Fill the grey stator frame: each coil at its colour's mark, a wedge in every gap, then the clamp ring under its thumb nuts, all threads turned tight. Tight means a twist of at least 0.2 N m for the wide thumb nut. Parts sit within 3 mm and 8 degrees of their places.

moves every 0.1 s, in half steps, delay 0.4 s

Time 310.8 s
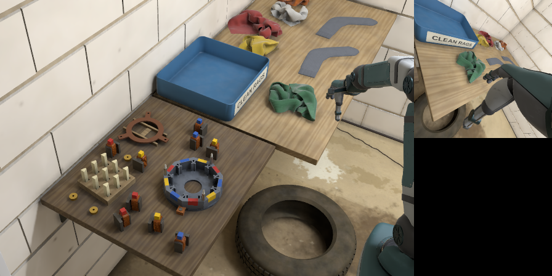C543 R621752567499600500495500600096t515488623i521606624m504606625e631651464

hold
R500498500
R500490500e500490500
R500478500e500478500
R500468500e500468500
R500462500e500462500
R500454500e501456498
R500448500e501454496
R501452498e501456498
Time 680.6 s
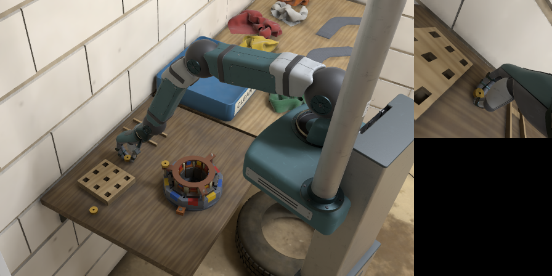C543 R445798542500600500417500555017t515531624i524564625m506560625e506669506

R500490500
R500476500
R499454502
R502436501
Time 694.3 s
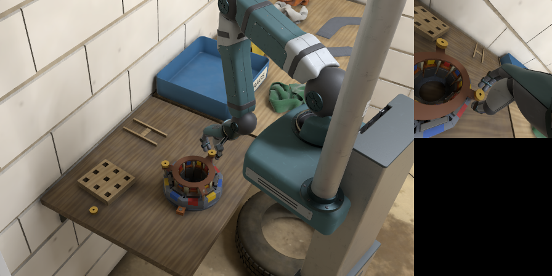C543 R518776530500600500439500579036t515521624i524572625m507572625e526638526

R454500520
R467500534500500500500
R489498543500506500500t499503500
R508498542500510500500t498504500
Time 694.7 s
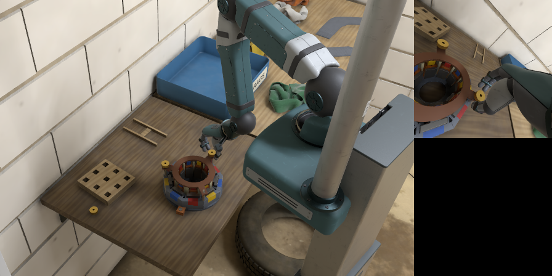C543 R516776530500600500438500578036t515521624i524572625m507572625e525637525

R529500530502510501500t493505500
R540500512502510501500t491501500
R541502489t493498500
R531502472t496495500
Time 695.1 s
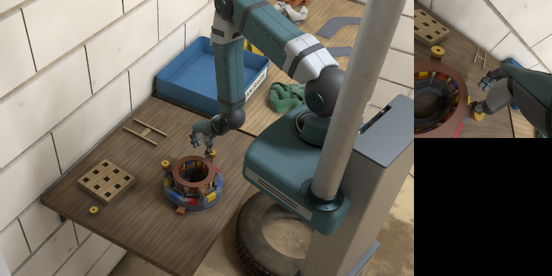C543 R509776536500600500437501577039t521518625i524572625m507572625e524636524

R518502453500496500500t499494500
R506500445500492500500t501493501
R501500461t504495501
Rt504498500
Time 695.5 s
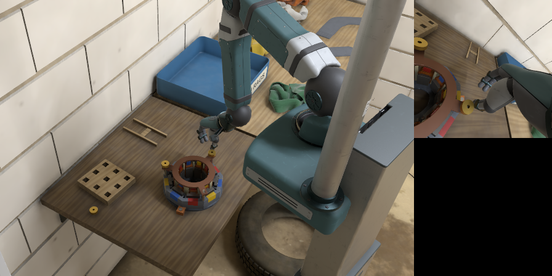C543 R516776539500600500442500581031t513527624i524572625m507572625e529636527

Rt503500500
R500500500t502501500
hold
hold
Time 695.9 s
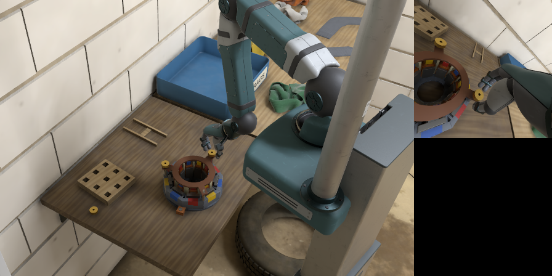C543 R518776530500600501439499579037t512520624i524572625m507572625e526638526

hold
hold
R493474496500496500500t500503500i500499500m500499500
R480452490500492500500t501508499i500496499m499497499
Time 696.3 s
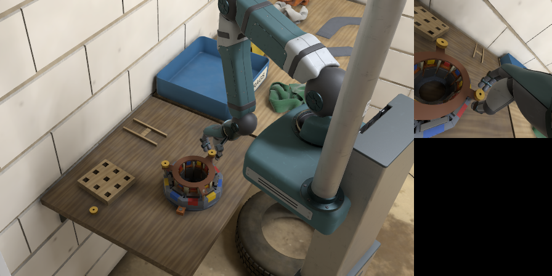C543 R518776530500600500439500579037t515521624i524572625m507572625e526638526

R447450474500482500500t500503500i500498500m500499500
R415464456500472500500t500499500i500500501
R390482444498466499500i500502501
R379494438498464499500i500501500
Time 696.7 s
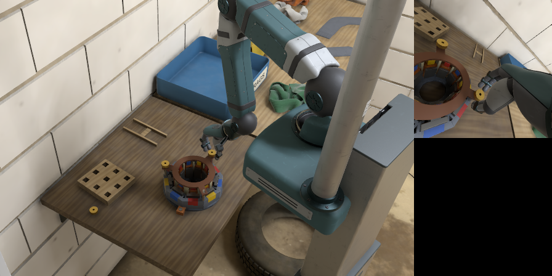C543 R517775530500600500438500579036t515521624i524572625m507572625e526636525

R374498435500464500500
R374498433499466502500
R374500433499470502500
R374500433499472502500
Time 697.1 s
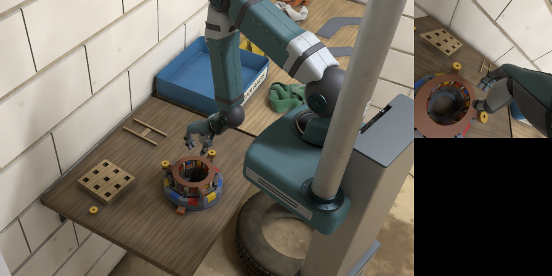C543 R502767522500600500425500567032t515524624i524571626m507571625e517627513

R374500433499474502500
R375500431500476500500
R375508431500478500500
R376522433499480502500
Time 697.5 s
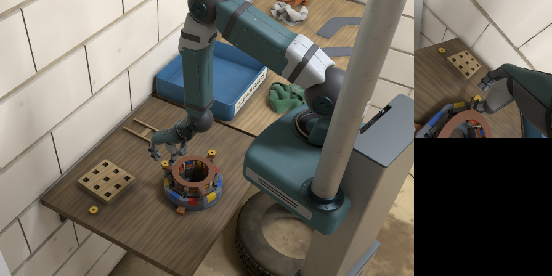C543 R476767509500600500411500546033t515523624i524571625m507571625e507626497

R379548436499482502500
R392570442500484500500
R423584458499490502500
R456586474499494502500
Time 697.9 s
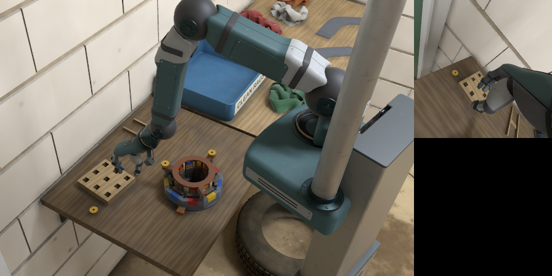C543 R450767495501600500404501529033t515523624i524571625m507571625e500629484

R484568491
R496548499
R500524500
R502508501
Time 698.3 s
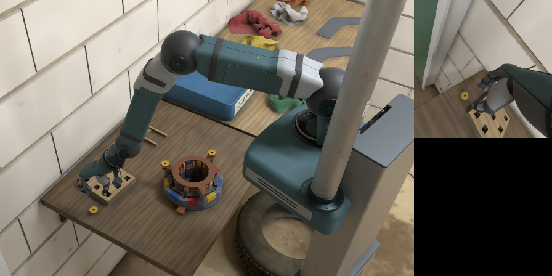C543 R428780484501600500402501518033t515523624i524571625m507571625e494648476

hold
hold
hold
hold
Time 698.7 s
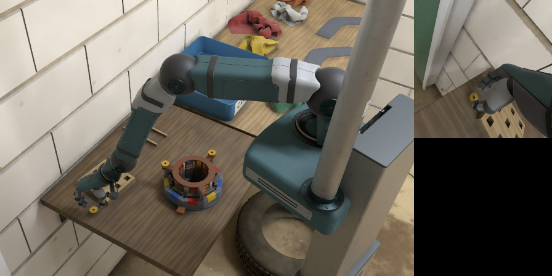C543 R425791483501600500402501517033t515523624i524571625m507571625e493659475

R501506502
R501514504
R501526504
R499532502
R502528501
